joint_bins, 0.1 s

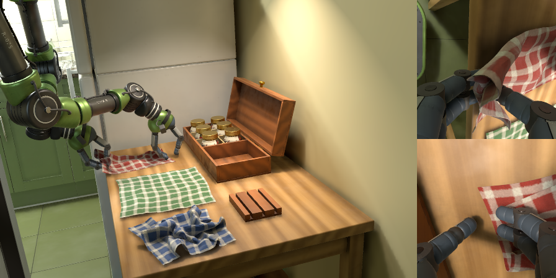R joints -46 8 80 -39 -53 -124, 485 100 21, 17 1 -99, -98 -8 -17, 22, tips 0 -20 145, 12 19 147, -12 19 147. L joints -85 -29 105 -70 -88 -76, 266 71 25, 49 6 -87, 86 11 50, 0, tips 0 6 142, 12 -6 144, -12 -6 144. Torso joints 705. Base. Camera 423 -1239 522, 14 93 -33, 98 -17 -7

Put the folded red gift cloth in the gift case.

128 128 128 128 128 128 47 128 128 128 128 128 128 128 128 128 128 128 128 128 128 128 0 128 128 128 128 128 128 128 128 128 128 128 128 128
